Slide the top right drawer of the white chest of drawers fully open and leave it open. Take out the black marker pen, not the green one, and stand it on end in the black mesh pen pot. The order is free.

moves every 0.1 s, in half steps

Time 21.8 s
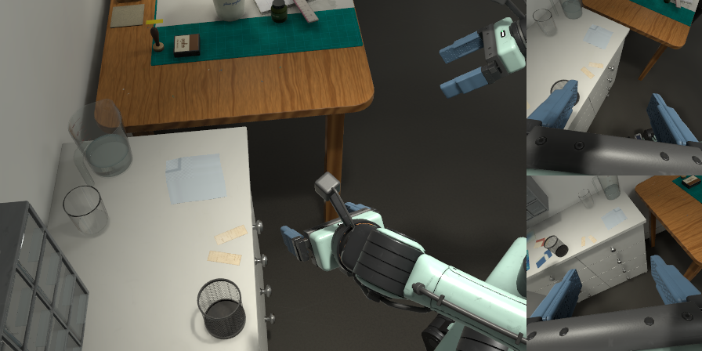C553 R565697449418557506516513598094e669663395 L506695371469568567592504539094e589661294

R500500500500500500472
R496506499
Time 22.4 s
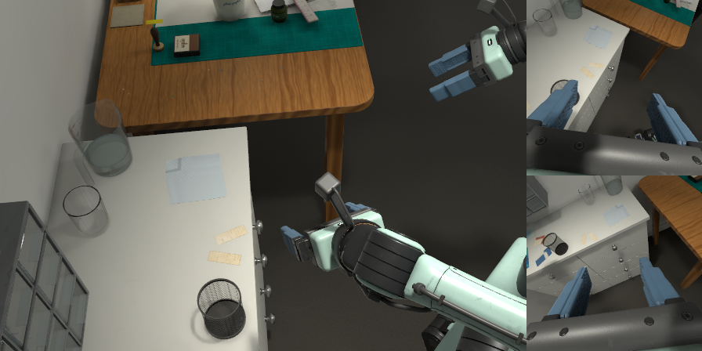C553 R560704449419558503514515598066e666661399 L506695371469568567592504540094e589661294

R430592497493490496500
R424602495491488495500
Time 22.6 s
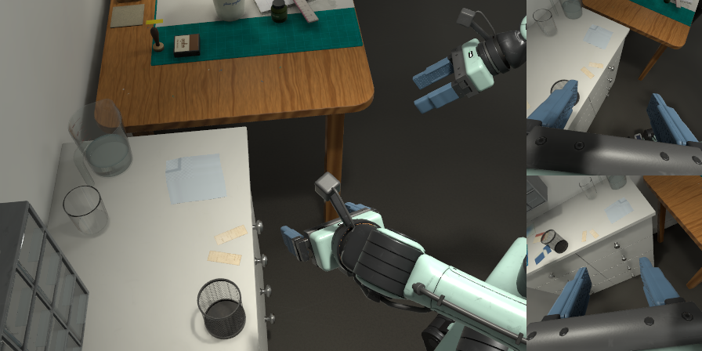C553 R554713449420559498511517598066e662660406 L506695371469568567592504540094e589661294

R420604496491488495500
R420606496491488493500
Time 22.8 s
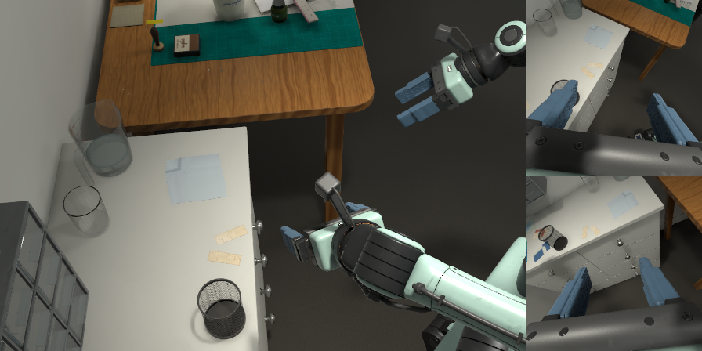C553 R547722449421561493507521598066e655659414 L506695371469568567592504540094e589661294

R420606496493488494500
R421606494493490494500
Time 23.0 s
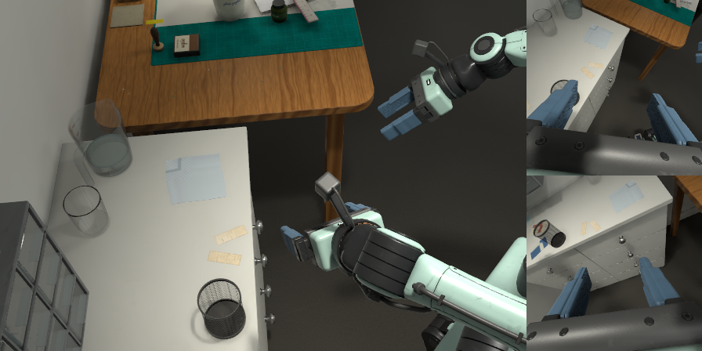C553 R539731448422562489504523597066e645658422 L506695371469568567592504540094e589661294

R421604494493490494500
R420604496493490494500
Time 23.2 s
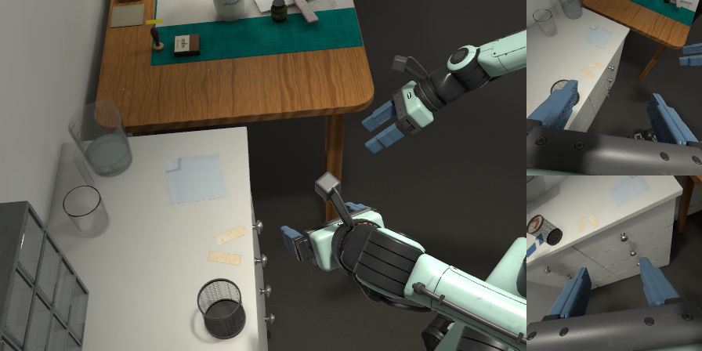C553 R534738448424563486502524597066e633658427 L506695371469568567592504540094e589661294

R418604496493490494500
R418604496493490494500
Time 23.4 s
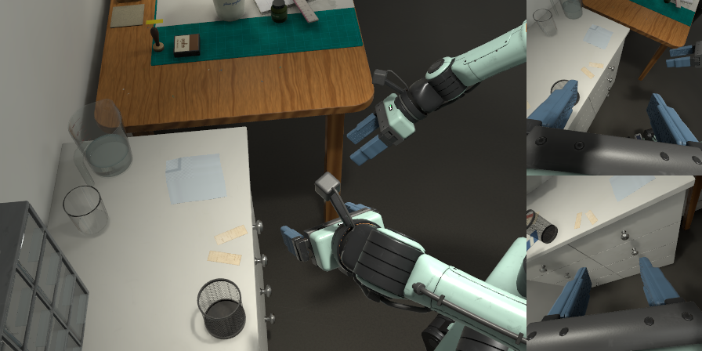C553 R525750447426565481499527596066e619659430 L506695371468568567592504540094e589661294

R418604496493490494500
R419602494495490495500
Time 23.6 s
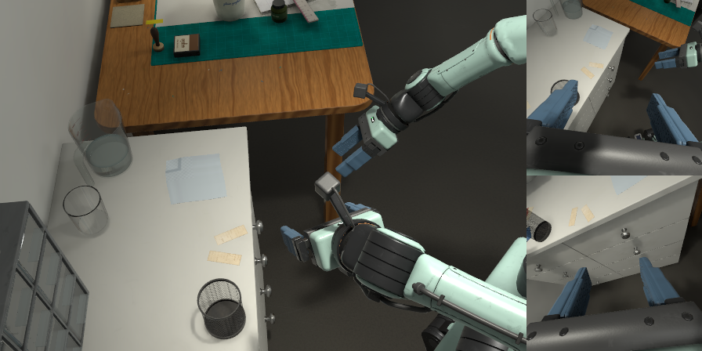C553 R518759447428566477496529596066e606663433 L506695371468568567592504540094e589661294

R417602493495492495500
R417602493497494497500e383576517
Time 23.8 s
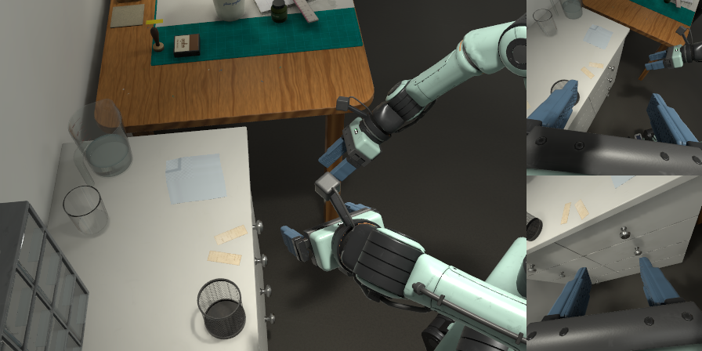C553 R511768447430567475494530595066e595669436 L506695371469568567592504540094e589661294

R415600491
R415600491500498500500
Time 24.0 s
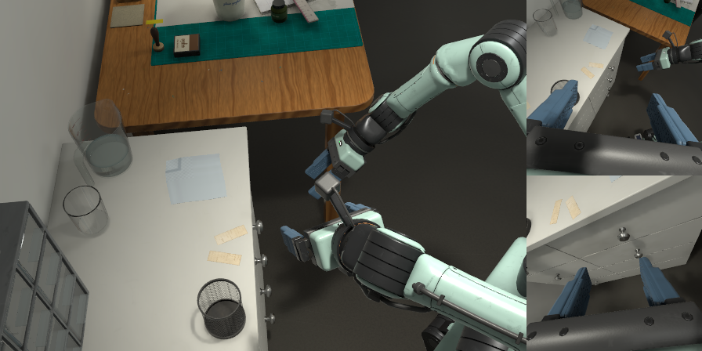C553 R504777446431567473493531595066e585676437 L506695371469568567592504540094e589661294

R414598488
R416592487
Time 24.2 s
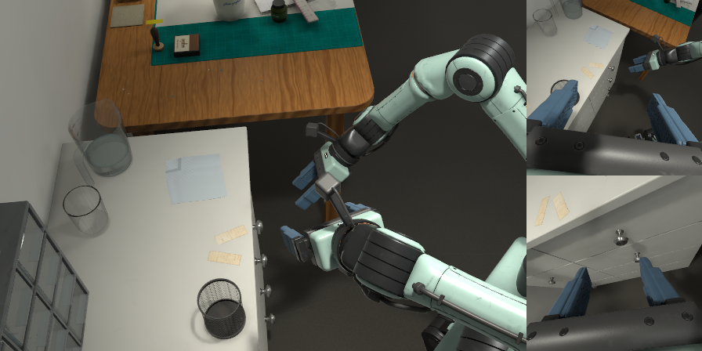C553 R496786445431568473493531595066e577684438 L506695371469568567592504540094e589661294

R423584487
R439566489
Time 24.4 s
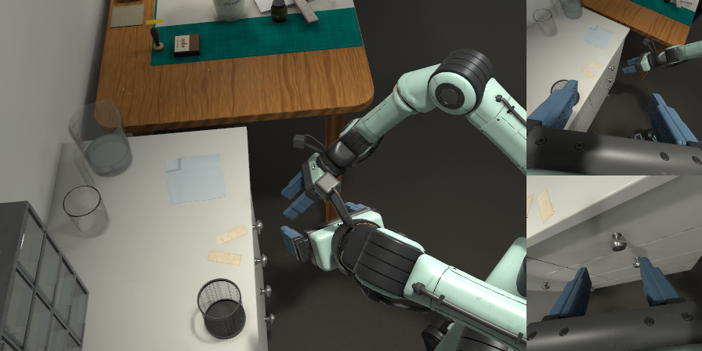C553 R490794444432568473493531595066e570692438 L506695371469568567592504540094e589661294

R455544490
R472524494
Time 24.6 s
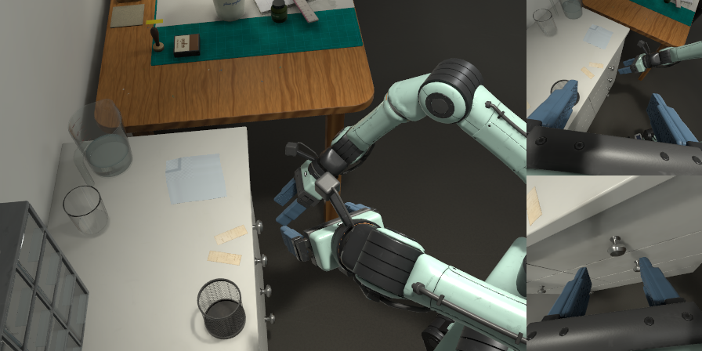C553 R486797443431568473493531595066e567697438 L506695371469568567592504540094e589661294

hold
hold
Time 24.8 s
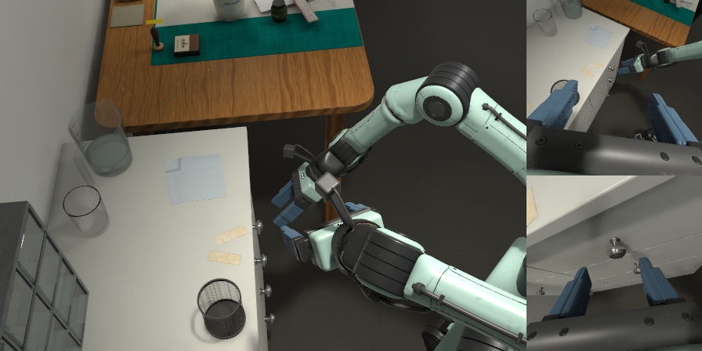C553 R485798443431567473493531595066e566699438 L506695371469568567592504540094e589661294

hold
R498500499
R490508497
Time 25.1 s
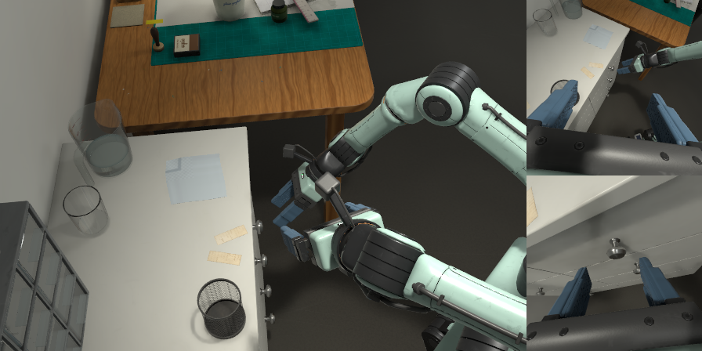C553 R485798443431567473493531595066e566699438 L506695371469568567592504540094e589661294

R479518494
R461536489
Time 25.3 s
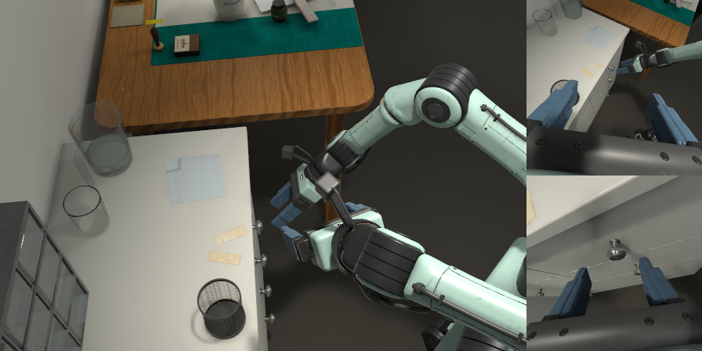C553 R484799442431567473493531595066e565700438 L506695371469568567592504540094e589661294

R450548486
R447552483
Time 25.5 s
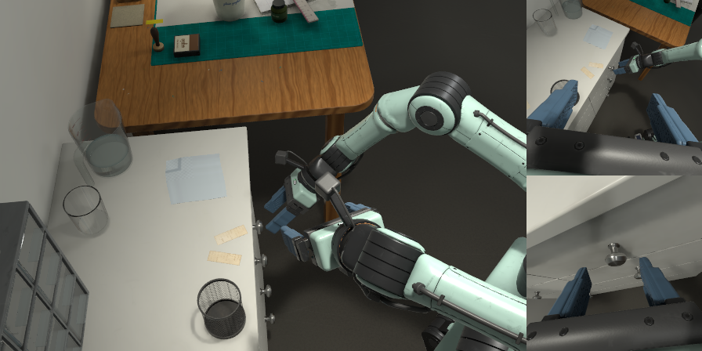C553 R479803441431567473493531595066e562705437 L506695371469568567592504540094e589661294

R450546484
R464532488
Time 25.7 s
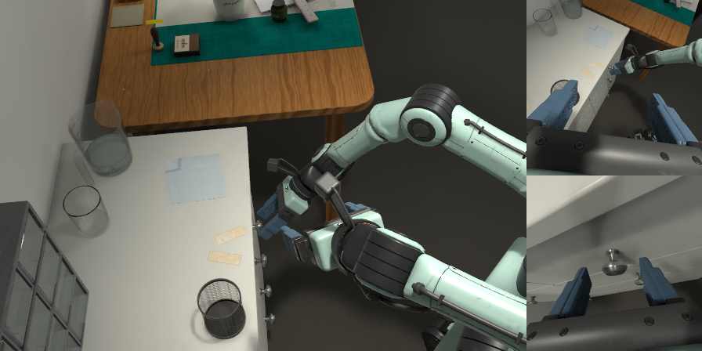C553 R475808440431567473493531595066e559711435 L506695371469568567592504540094e589661294

R477520492
hold
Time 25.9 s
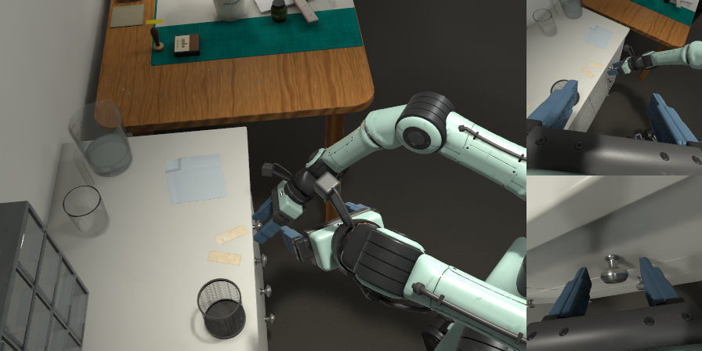C553 R473810439431567473493531595066e558714435 L506695371469568567592504540094e589661294

R496504499
hold
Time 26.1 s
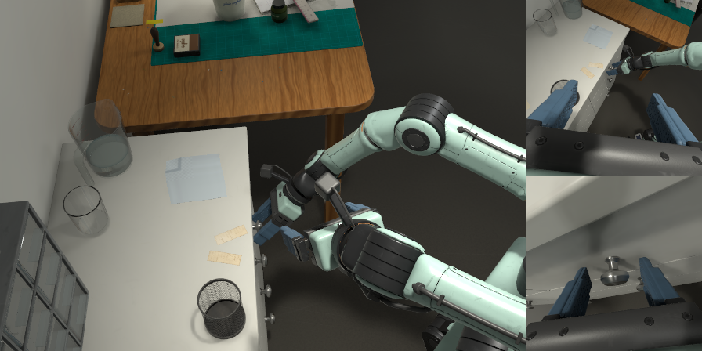C553 R472810439431567473493531595066e557715434 L506695371469568567592504540094e589661294

hold
hold
R500500500498500499460
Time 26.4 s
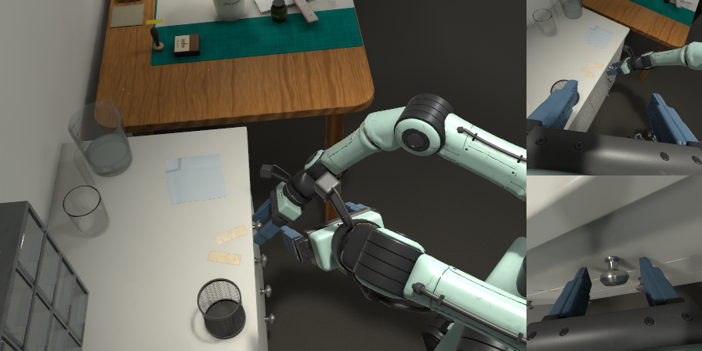C553 R472811439431567473493531595066e557715434 L506695371469568567592504540094e589661294

R500500500498500499460
R500500500500500500460
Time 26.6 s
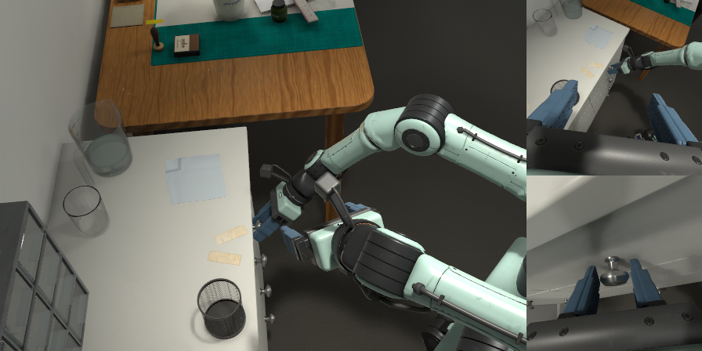C553 R472811439431567473493531595034e557715434 L506695371469568567592504540094e589661294

R500500500500500500466
hold
R508500500
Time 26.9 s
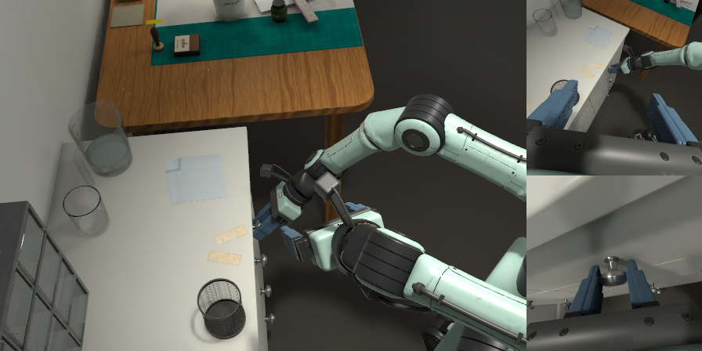C553 R472811439431567473493531595034e557715434 L506695371469568567592504540094e589661294

R518500501
R541500503
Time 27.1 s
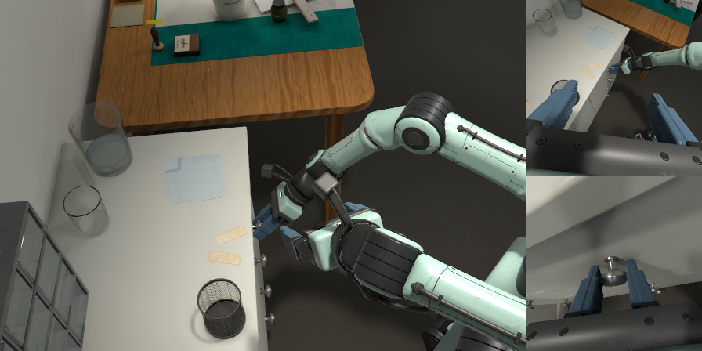C553 R472811439431567473493531595034e558714435 L506695371469568567592504540094e589661294

R563500505
R589500508
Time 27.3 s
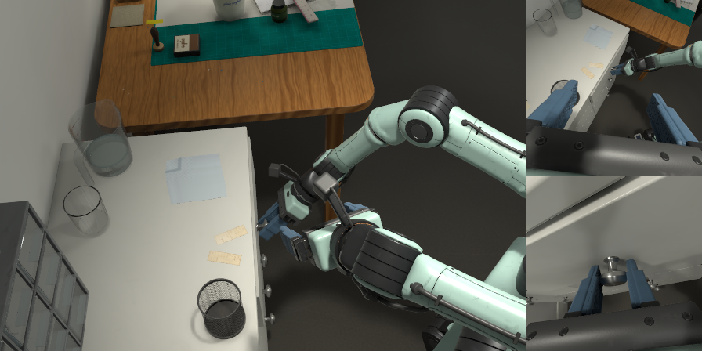C553 R476811439431567474494531595034e560712437 L505695371469568567592504540094e589661294

R606500509
R609500510
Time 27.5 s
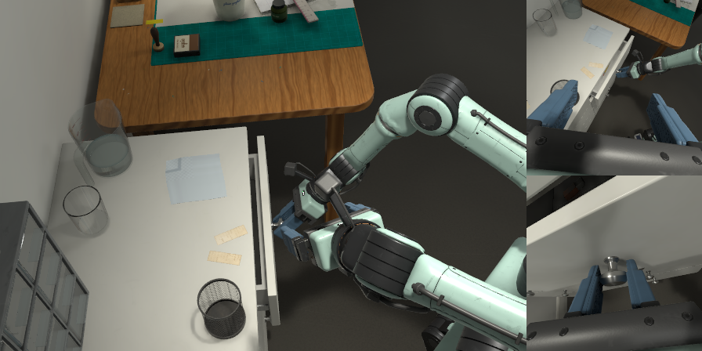C553 R487811440430567474494530595034e563708440 L506695371469568567592504539094e589661294

R611500510
R612500508
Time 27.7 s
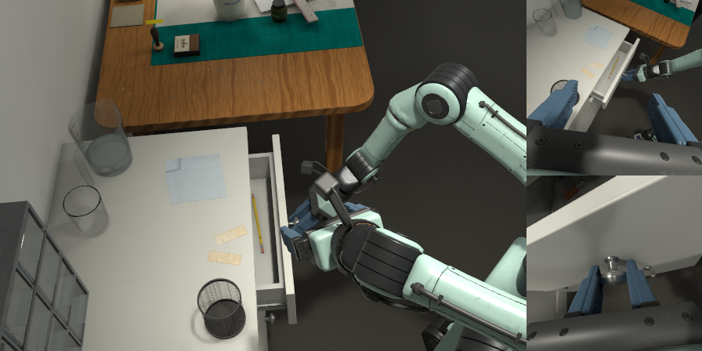C553 R497811441431567474494530595034e567705443 L506695371469568567592504539094e589661294

R614500509
R612500508
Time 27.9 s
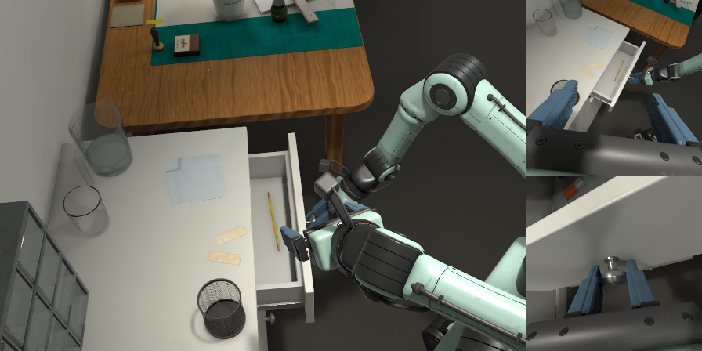C553 R507811442431567474494530595034e571702446 L506695371469568567592504539094e589661294

R609500510
R609500510
